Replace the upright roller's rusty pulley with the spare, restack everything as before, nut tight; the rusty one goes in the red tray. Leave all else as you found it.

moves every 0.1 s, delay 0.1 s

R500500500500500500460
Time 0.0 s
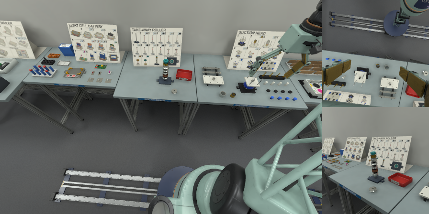C558 R646624377500600500400500508176e599456307

R493500503500504500460
R481501507500511500460
R467502511500518500460
R456503515500524500460
R450503517500528500460
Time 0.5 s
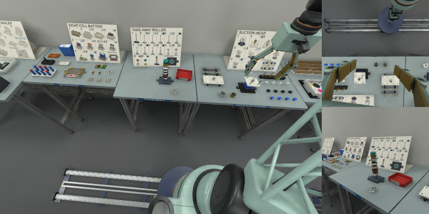C558 R636625380500600500404500527138e596456309

R448502518500529500460
R448502518501529501460
R447503518501529502460
R447504518501530502473
R445504519501531502500
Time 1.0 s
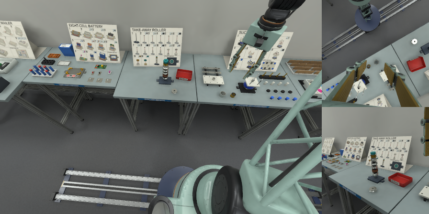C558 R610626389502600499431502572065e582455314

R444503519501531502500
R444503520501531502500
R445503520501531502500
R444503519501531502500
R444503519501531503500
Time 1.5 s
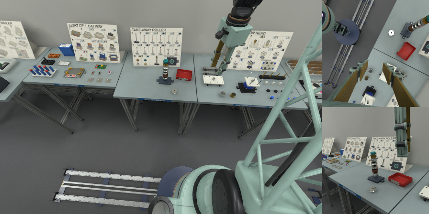C558 R581628399502600499481501598060e568456320

R444504519501531503500
R445504520501531502500
R443504520501532502500
R442503521501533502500
R442504520501533502500
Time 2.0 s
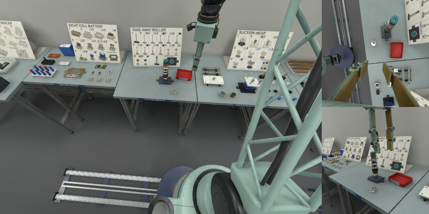C558 R552630409502600499538500593060e554460327

R441504521502532502500
R441503520502532502500
R443503520501532502500
R451503517501527502500
R463503513501520503500
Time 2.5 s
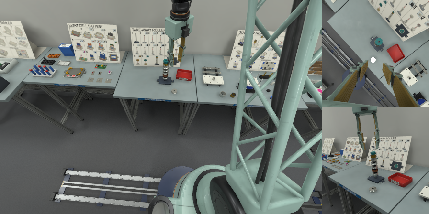C558 R522631420502600499583499556060e538466334

R479501508501512503500
R492500504
R499501502501501502500
hold
hold
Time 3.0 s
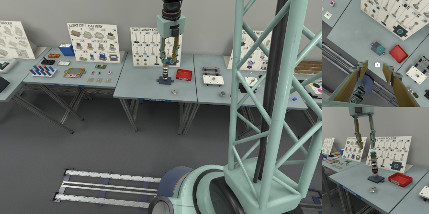C558 R514632422501600500590500543060e533468337

R499502505
R497504512
R495508523500501500500
R493511532500502500500
R493515532
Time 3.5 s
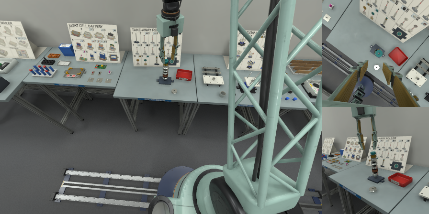C558 R513634431500600499591500542060e532474344

R495519525501501500500
R497519515
R498518508
R499513503
R500506500
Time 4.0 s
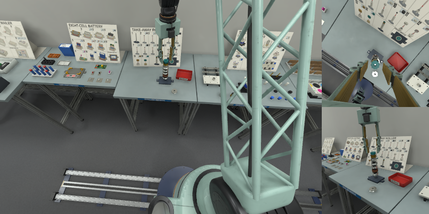C558 R511643438500600499591500541060e530481351

hold
R500500500501500500464
hold
hold
hold
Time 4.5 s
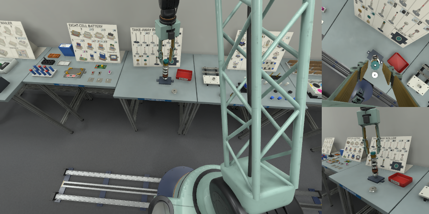C558 R511644439500600500591500541054e530481352

hold
hold
hold
hold
R501500501500483500500
R501499501500466500500
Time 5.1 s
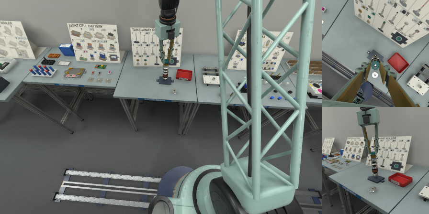C558 R511644438500600500591500541035e530481352

R501499501500458500500
R501499500500457500500
R501499500500457500500
R500499500500457500500
R500499500500457499500
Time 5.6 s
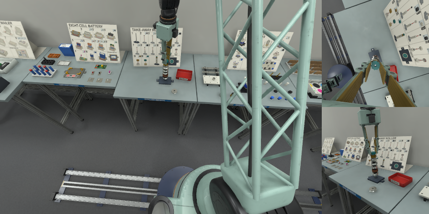C558 R511644439500600500544500590035e530481352

R500499500500457499500
R500499500500458500500
R500499499500458500500
R500499499500458500500
R500499499500457499500
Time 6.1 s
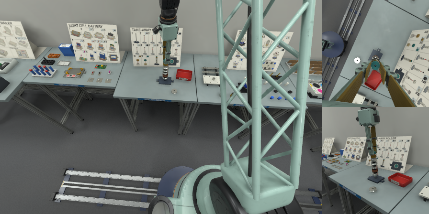C558 R511644439500600500469500595035e530481352

R501499499500458500500
R500499499500458500500
R501499499500458500500
R500499498500458499500
R501499498500458499500
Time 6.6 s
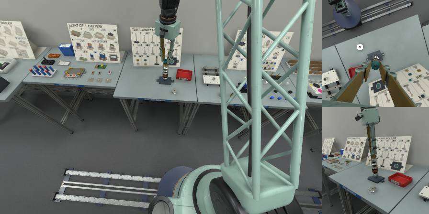C558 R511644439500600500408499540035e530481352

R501499498500458500500
R501499498499458500500
R501499498499458499500
R501499498499458499500
R502499498500457499500
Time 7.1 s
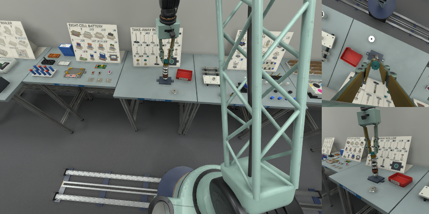C558 R511644439499600501404500472035e530481351

R502499498500457499500
R502499498500468499500
R502499499499485499500
hold
hold
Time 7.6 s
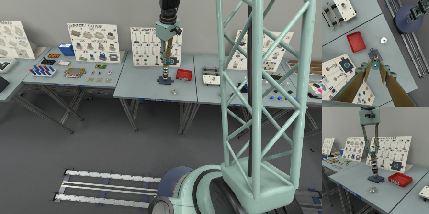C558 R511644439499600500437499423035e531481352

R500500500500500500500
hold
hold
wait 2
R500500500
hold
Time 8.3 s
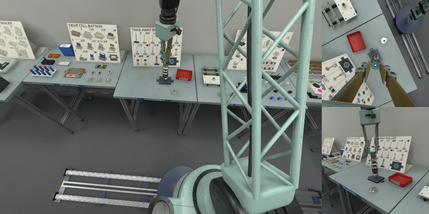C558 R510644439499600500437500423035e530481352

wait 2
R501500499500506499510
R502499499500514499509
R502499499499526500500
R501500499500537500500
R500501500500542500500
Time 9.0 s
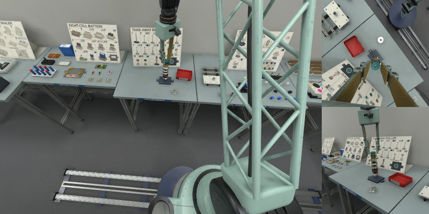C558 R511643439500600500418500442044e530481352

R499500500500542500500
R500499501500541500500
R500500500500541500500
R500500500500541500500
R500500500500541500500
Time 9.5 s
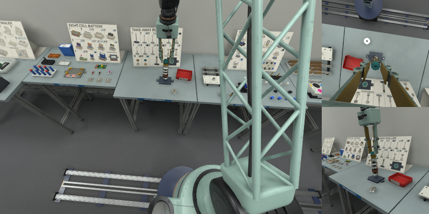C558 R511644439500600500401500514044e530481352

R500500500500541500500
R500501500500541500500
R500501500500542500500
R499500500500542500500
R499499500500542500500
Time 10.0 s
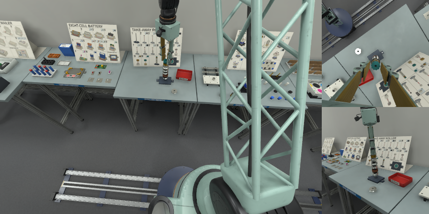C558 R511644439500600500438500579044e530481352

R500500500500543500500
R500501500500543500500
R500500500500543500500
R500500500500543500500
R500500500500543500500
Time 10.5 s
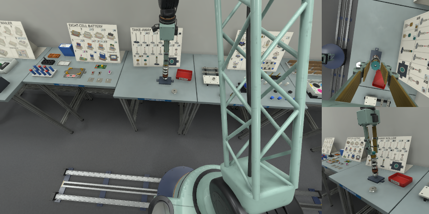C558 R511644439501600500511500599044e530481352

R500501500500543500500
R500500500500542500500
R500500501501542500500
R500500501501543500500
R500500500500536500480
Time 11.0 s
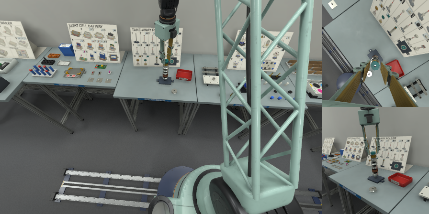C558 R511644439500600500578500563044e530482352

R500500500500515500500
R500500500500492500500
R500500500500473500500
R501500500500462500500
R501500500500458500500
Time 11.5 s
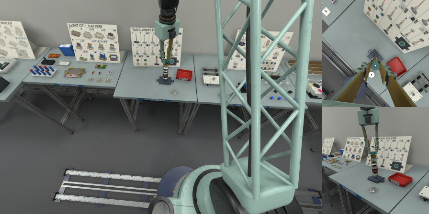C558 R511644439500600500572500569034e530481352

R501500500500457500500
R501500500500458500500
R501500500500458500500
R501500500500458500500
R501500500500457499500
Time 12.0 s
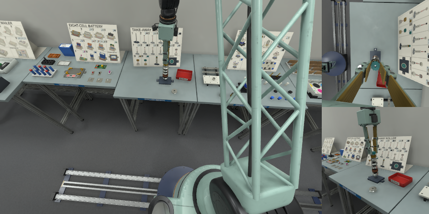C558 R511644439500600500512500599034e530481352

R501500500500457499500
R501500500500457499500
R501500500500458500500
R501500501500458500500
R501500501500458499500
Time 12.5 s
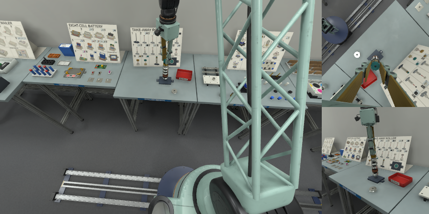C558 R511644439499600500440500580034e530481352

R501500501501457499500
R501500501501457500500
R501500501500457500500
R500500501500458500500
R500500501501458500500
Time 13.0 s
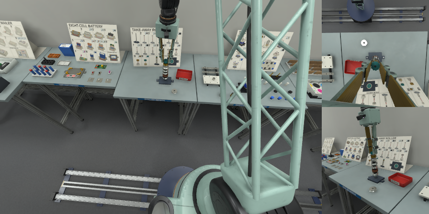C558 R511644439499600499401500516034e530481352

R500500501501458500500
R500500501500458500500
R500500501500458500500
R500500501501457500500
R500500501501457500500
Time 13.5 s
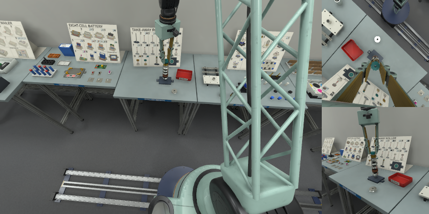C558 R511644439500600499417499444034e530482352

R500500501500458500500
R500500501500458500500
R500500500501458500500
R500500500501458500500
R500499500500458500500
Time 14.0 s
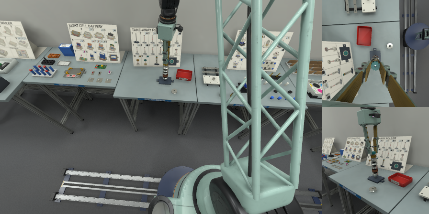C558 R511644439499600500480500402034e530481352

R500499500500458499500
R500499500500458500500
R500499500500458500500
R500499500500458500500
R500499500501458500500
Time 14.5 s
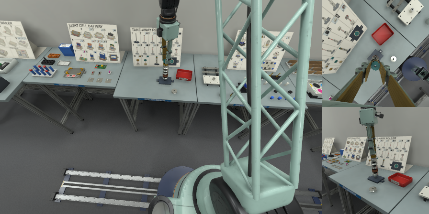C558 R511644439500600500554500416034e530482352

R500499500500458500500
R500499500500458500500
R500499500500459500500
R500499500500459500500
R500499500500466500500
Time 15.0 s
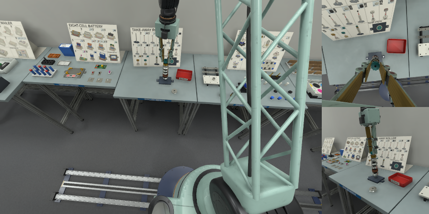C558 R511644439500600500597500476034e530481352

R500499500500481500500
hold
hold
R500500500500506500510
R500500500500513500500
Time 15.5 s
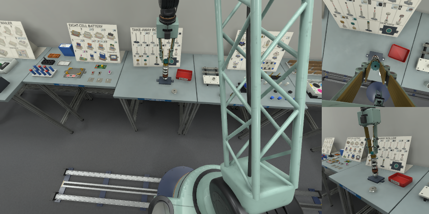C558 R511643439500600500600500499034e530482352

R500500500500525500500
R501500499500536500500
R500500500500542500500
R500500500500542500500
R500500500500542500500
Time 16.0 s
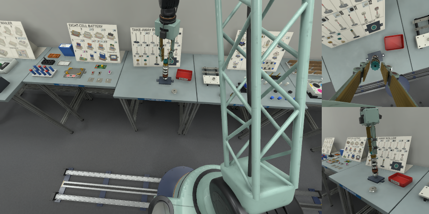C558 R511643439500600500580500440045e530482352

R500500500500542500500
R500500500500541500500
R500500500500541500500
R500500500500542500500
R500499500500542500500
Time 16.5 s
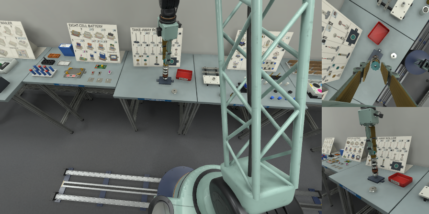C558 R511643439500600500516500401045e530481352

R500500500500541500500
R500500500500541500500
R500500500500542500500
R500500500500542500500
R500500500500541500500
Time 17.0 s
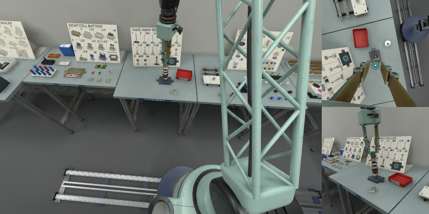C558 R511643439500600500450500414045e530481352

R500500500500541500500
R500500500500542500500
R500500500500542500500
R500500500500541500500
R500500500500541500500
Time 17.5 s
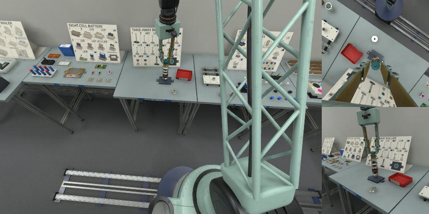C558 R511643439500600500402500479045e530481352

R500500500500542500500
R500500500500542500500
R500500500500542500500
R500500500500541501500
R500500500500541501500
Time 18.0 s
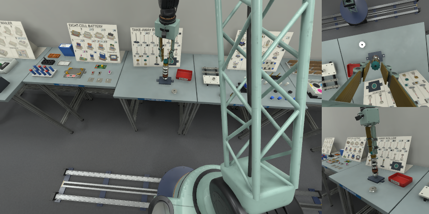C558 R511643439500600500411500546045e530481352

R500500500500542500500
R500500500500542500500
R500500500500542500500
R500500500500541500500
R499500500500541500500
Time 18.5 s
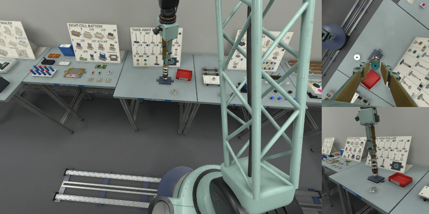C558 R511643439500600500468500595045e530481352

R500500500500542500500
R501500500500542500500
R500500500500541500500
R500500500500541500500
R500500500500542500500
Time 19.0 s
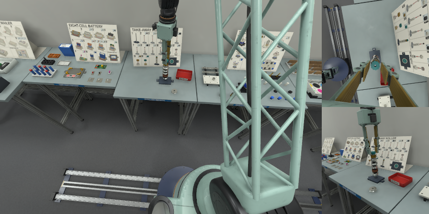C558 R511643439500600500542500591045e530481352

R500500500500542500500
R500500500500542500500
R500500500500535500479
R500500500500515500500
R500500500500492500500
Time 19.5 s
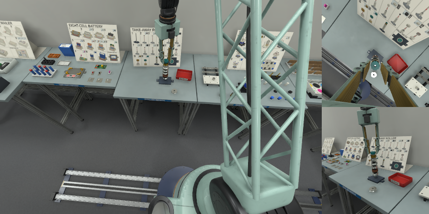C558 R511643439500600500590500543045e530481352

R500500500500473500500
R501500500500462500500
R500500500500458501500
R500500500500458500500
R501500500500458500500
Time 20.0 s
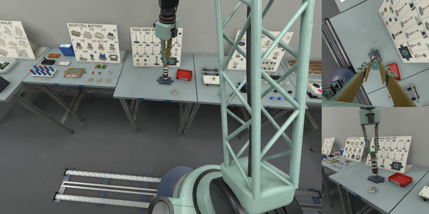C558 R511643439500600500553500585034e530481352

R501500500500458500500
R501500500500458500500
R500500500500458499500
R501500500500458499500
R501500500500458500500
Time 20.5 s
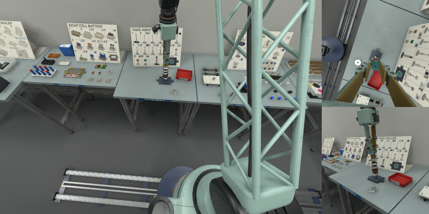C558 R511643439500600500472500596034e530481352

R501500500500458500500
R500500500500458500500
R500500500500458499500
R501500500500458499500
R501500500501458500500
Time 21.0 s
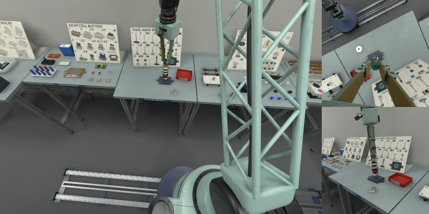C558 R511643439500600500417500556034e530481352

R501500501500459500500
R500500501500459500500
R500500501500458499500
R500500500501458499500
R500500500501458500500
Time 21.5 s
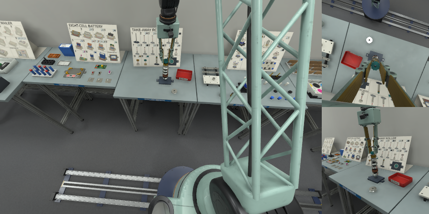C558 R511643439500600500401500484034e530481352

R500500501500458500500
R500500501500458499500
R500500501500458499500
R500500500501458500500
R500500500501458500500
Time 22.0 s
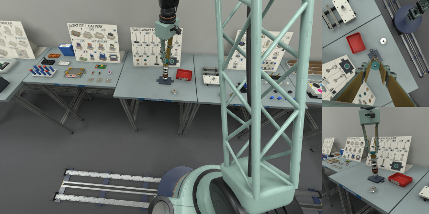C558 R511643439500600500440500420034e530481352

R500500500500458500500
R500500500500459500500
R500500500500459500500
R500500500500458500500
R500500500500458500500
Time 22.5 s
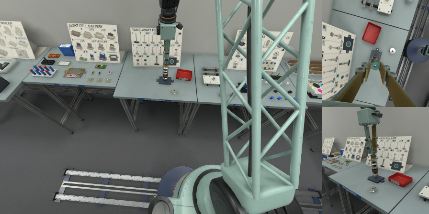C558 R511643439500600500520500402034e530481352

R500500500500458500500
R500500500500458500500
R500500500501458500500
R500500500501458500500
R500500500500458500500
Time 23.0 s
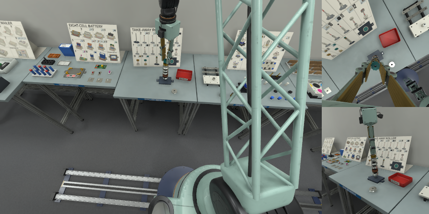C558 R511643439500600500578500437034e530481352

R500500500500458500500
R500500500500459500500
R500500500500466500500
R500500500500482500500
hold
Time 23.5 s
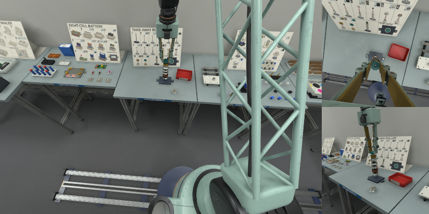C558 R511643439500600500600500500034e530481352

hold
R500500500500505500510
R500500500500513500500
R500500500500525500500
R500500500500536500500
